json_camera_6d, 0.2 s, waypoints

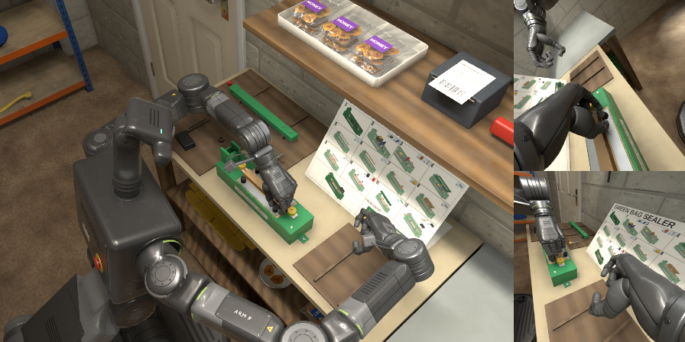R 245 163 1230, -47 36 81, 17 -86 48, 21, tips 16 22 106, 17 72 108, 6 43 74, -10 40 66, -22 39 59. L 55 102 1366, 2 64 77, -65 -58 50, 12, tips 15 -27 125, 15 -66 126, 7 -44 71, -10 -40 62, -22 -39 57. Base. Camera 2000, 0 -63 -77
{"right": {"position": [0.245, 0.163, 1.230], "rotation": [-0.869, -0.357, -0.342, 0.166, -0.862, 0.478], "gripper": 0.021, "thumb": [0.016, 0.022, 0.106], "index": [0.017, 0.072, 0.108], "middle": [0.006, 0.043, 0.074], "ring": [-0.010, 0.040, 0.066], "little": [-0.022, 0.039, 0.059]}, "left": {"position": [0.055, 0.102, 1.366], "rotation": [-0.760, 0.510, -0.403, -0.649, -0.577, 0.496], "gripper": 0.012, "thumb": [0.015, -0.027, 0.125], "index": [0.015, -0.066, 0.126], "middle": [0.007, -0.044, 0.071], "ring": [-0.010, -0.040, 0.062], "little": [-0.022, -0.039, 0.057]}, "base": [0.000, 0.000, 0.000]}

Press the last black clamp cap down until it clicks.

{"right": {"position": [0.245, 0.163, 1.230], "rotation": [-0.869, -0.357, -0.341, 0.167, -0.862, 0.478], "gripper": 0.020, "thumb": [0.016, 0.022, 0.106], "index": [0.016, 0.072, 0.107], "middle": [0.006, 0.044, 0.073], "ring": [-0.010, 0.040, 0.066], "little": [-0.021, 0.039, 0.060]}, "left": {"position": [0.055, 0.096, 1.356], "rotation": [-0.761, 0.509, -0.402, -0.649, -0.577, 0.496], "gripper": 0.007, "thumb": [0.015, -0.033, 0.125], "index": [0.016, -0.060, 0.126], "middle": [0.006, -0.044, 0.074], "ring": [-0.010, -0.041, 0.066], "little": [-0.021, -0.040, 0.059]}, "base": [0.000, 0.000, 0.000]}
